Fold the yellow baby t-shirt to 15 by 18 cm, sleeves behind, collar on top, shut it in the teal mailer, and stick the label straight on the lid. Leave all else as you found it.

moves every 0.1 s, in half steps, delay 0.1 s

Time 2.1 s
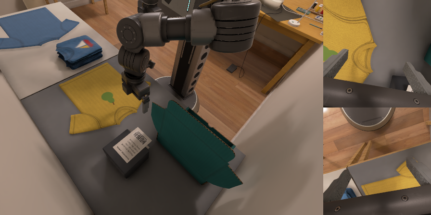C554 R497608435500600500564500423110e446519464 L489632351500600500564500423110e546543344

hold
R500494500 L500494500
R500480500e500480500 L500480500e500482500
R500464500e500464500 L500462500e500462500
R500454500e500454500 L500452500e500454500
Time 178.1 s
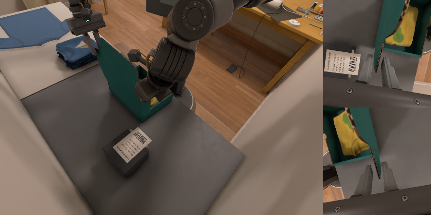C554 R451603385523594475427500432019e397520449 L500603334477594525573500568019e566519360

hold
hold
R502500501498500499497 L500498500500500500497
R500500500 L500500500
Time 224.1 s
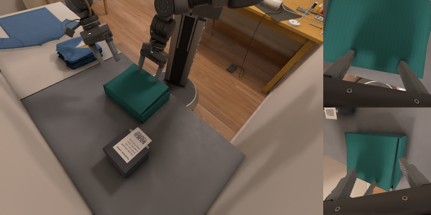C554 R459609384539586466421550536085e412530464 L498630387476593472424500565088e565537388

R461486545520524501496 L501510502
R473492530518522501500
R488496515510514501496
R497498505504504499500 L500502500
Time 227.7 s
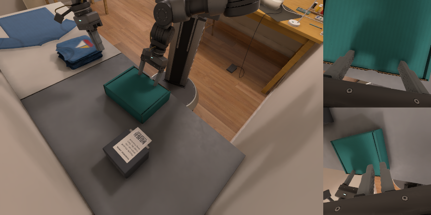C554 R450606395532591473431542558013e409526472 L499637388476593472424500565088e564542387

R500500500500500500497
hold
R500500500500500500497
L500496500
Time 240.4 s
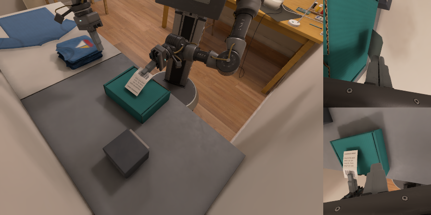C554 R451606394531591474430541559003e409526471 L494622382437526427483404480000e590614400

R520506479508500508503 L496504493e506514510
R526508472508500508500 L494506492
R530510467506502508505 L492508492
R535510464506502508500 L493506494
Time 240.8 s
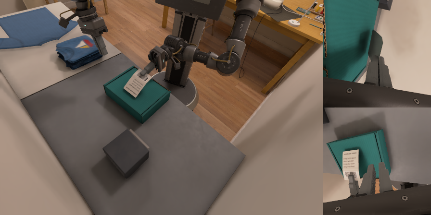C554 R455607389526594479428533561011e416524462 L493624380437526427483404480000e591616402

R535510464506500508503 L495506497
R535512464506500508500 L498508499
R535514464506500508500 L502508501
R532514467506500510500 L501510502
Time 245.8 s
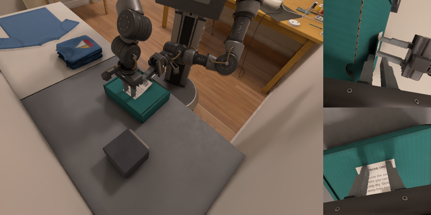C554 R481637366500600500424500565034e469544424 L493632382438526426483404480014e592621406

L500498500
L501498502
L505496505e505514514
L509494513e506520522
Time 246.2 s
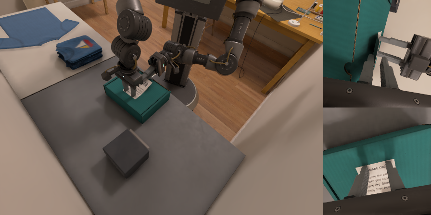C554 R481637366500600500424500565034e469544424 L494632382438526426483404480014e593622407

L514494516e506522524
L516494519e506526531
L518494519e509532538
L518494519e509528538
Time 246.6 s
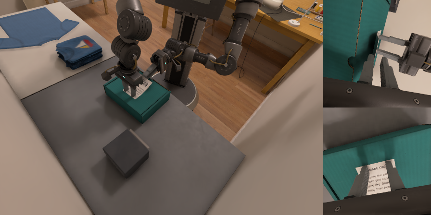C554 R481637366500600500424500565034e469544424 L496630385438527426483404480014e594627413

L516496517e506522533
L511496513e503518526
L506498510e502516523
L503498503
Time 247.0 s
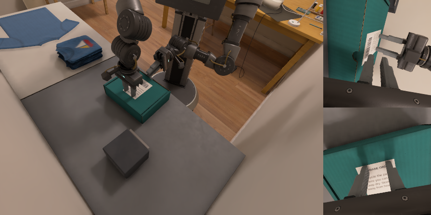C554 R481637366500600500424500565034e469544424 L500629389438527426483404480014e596632419

hold
hold
L498500499
L500500500500500500506
R500506500 L504494499502502499500e506502502
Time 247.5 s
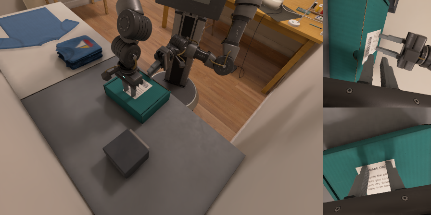C554 R481637366500600500424500565034e469544424 L500629389438526426483404480014e596633421

L510488494505504495510e512502503
R500508500 L517480490506504493500e515504504
L524472486505504495504e519506507
R500502500 L532468482505504495500e520512511
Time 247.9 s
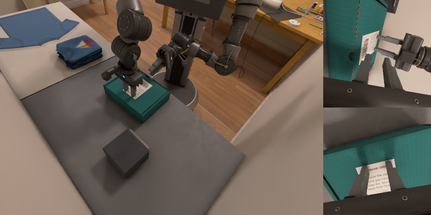C554 R481637366500600500424500565034e469544424 L503626388437531428479405477028e598633422

R501494502 L535464478505504495505e518506503
R503486503 L535466478505504495500
R505482505 L535468478505504495506
R514488516 L534472474505504495500
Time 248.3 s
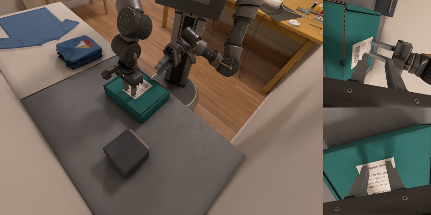C554 R481635366500600500424500565034e468543424 L510619384436536432475407474039e602634421

R520496524 L533476470505504495506e583450431
R519500522e482498506 L526482474503504497500e590444433
R513500514 L521492485502502499500e578450448
R508500510 L512492495e560458462
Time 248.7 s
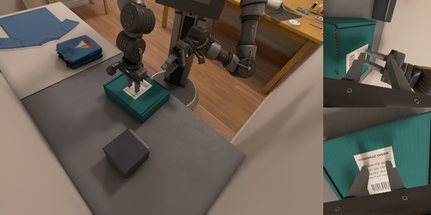C554 R485634371500600500424500565034e465541425 L516614378436540434472408472045e616625409

R506500510 L509492496502504501500e550462470
R508500510 L512496495502502499500e540464474
R508500510 L514502493503502497500e522464471
R506500508 L515502490502502499507e517458469
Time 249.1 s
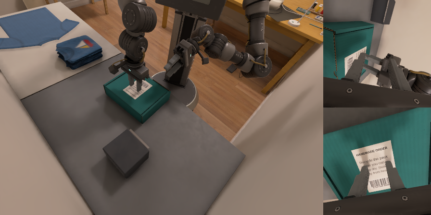C554 R487634373500600500424500565034e464541425 L519612375436541435471409471045e626617402

R504504507 L527500478505504497500e517434451
R503506505 L536494466505504495500
R503510503 L547490455506502493508
R503514503 L550488451506502493500
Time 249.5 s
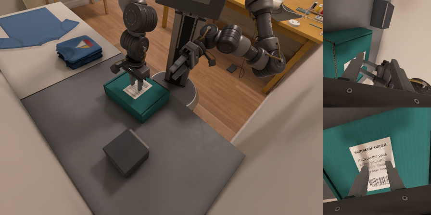C554 R487635374500600500424500565034e463541426 L525610370436543437469410470058e630605393

R503516503 L550486451506504493506
R501512502 L545486454507504496500
R501508502 L540486459505504495506
L534490466505504495500
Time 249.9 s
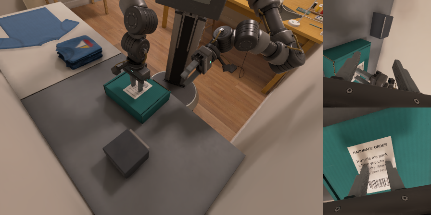C554 R488637374500600500424500565034e463542425 L535607360436548440465412467070e640593389

L526492474505504495506
L517496482505504495500
L511498489503502495500
hold
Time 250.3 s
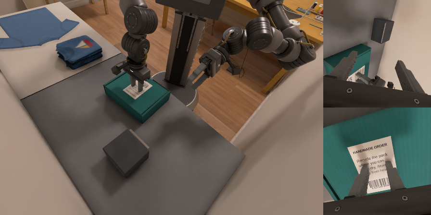C554 R488637374500600499424500565034e463542425 L540606355436552444461415465077e645587389

hold
L498500499
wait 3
L496500499
hold
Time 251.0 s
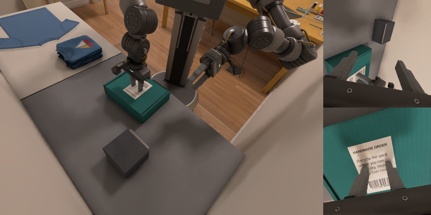C554 R488637374500600499424500565034e463542425 L541606355437553444460415465077e645586389

hold
hold
R501502502
R503494503
R503486505
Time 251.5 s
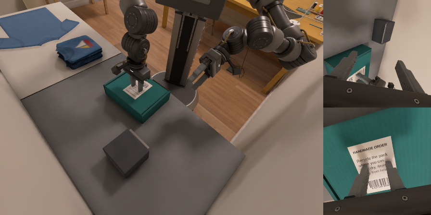C554 R488637374500600500424500565034e463542425 L540606355437553444460415465077e645586388

R504482507
R512488516
R520496524
R524500527
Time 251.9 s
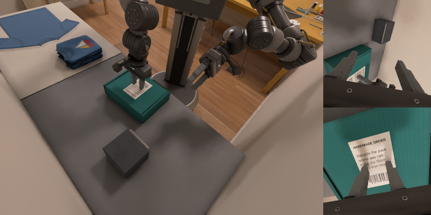C554 R489635376500600500424500565034e462540426 L540606355437553444460415465077e645586388

R522502527
R514504518
R508508510
R505514505
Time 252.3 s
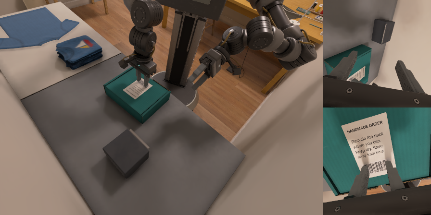C554 R494635381500600500424500565034e461540426 L540606355437553444460415465077e645586388

R503516503
R502514501
R500510500 L500500500
hold
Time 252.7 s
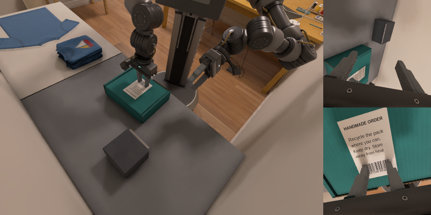C554 R494637382500600500424500565034e461541426 L540606355437553444460415465077e645586388

hold
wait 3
R499504502500500500503
R499496502
R499484502
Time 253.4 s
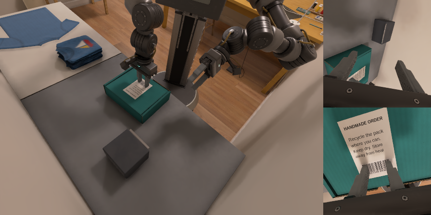C554 R494637382500600499424500565034e461541426 L540606355437553444460415465077e645586388

R499470502
R497462503
R495460503500500500508
R492460508499500498500
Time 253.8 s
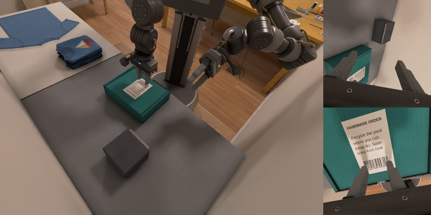C554 R494632382500600499424500565037e460538427 L540606354437553444460415465077e645586388

R486456515496500493507
R474450526494500492500
R463444536494500492507e431454542
R458444542496500493500e429456547
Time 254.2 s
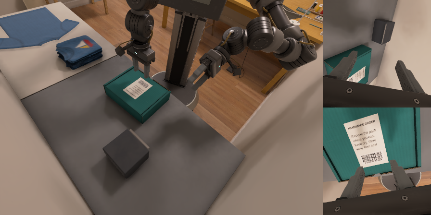C554 R491623385503600497424505565052e451531431 L540606354437553444460415465077e645586388

R455446546496500493507
R455450544496500493500
R453456543496500493505
R456462542495500495500
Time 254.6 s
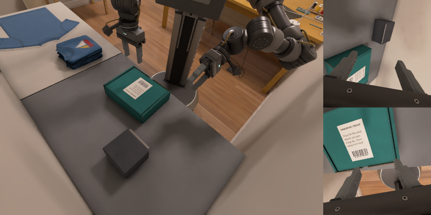C554 R482611394509599492425512565066e436523443 L540606354437553444460415465077e645586388

R456466542495500495504
R454468541497500495500
R449468542497500495504
R449472542497500495500
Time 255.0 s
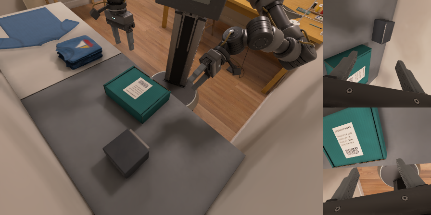C554 R472604404513599489425517564075e423520455 L540606354437553444460415465077e645586388

R449474542495500495505e453490568
R455478538497500495500
R463480531497500495504
R473486522497500495500
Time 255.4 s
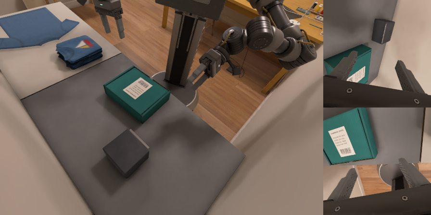C554 R462598412516598485426522564084e413518470 L540606355437553444460415465077e645586388

R484490512497500495500
R492496506
hold
R500500500500500500500
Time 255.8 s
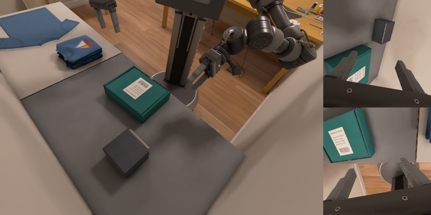C554 R458596416519597483427526563088e409519477 L540606355437553444460415465077e645586389

hold
hold
hold
hold
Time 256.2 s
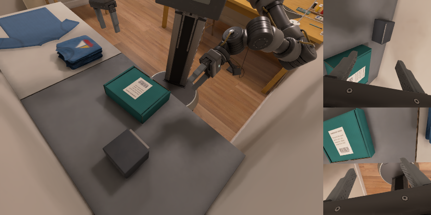C554 R458596416519597483427526563088e408519477 L540606354437553444460415465077e645586388

hold
hold
hold
hold
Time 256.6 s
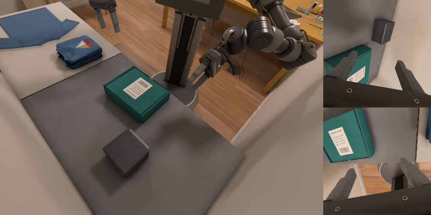C554 R458596416519597483427526563088e408519477 L540606354437553444460415465077e645586388

hold
hold
hold
hold
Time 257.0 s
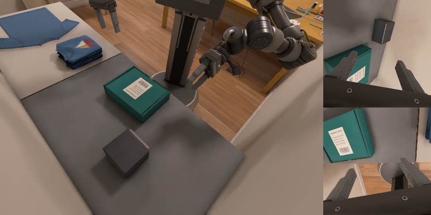C554 R458596416519597483427526563088e408519477 L540606354437553444460415465077e645586388

done
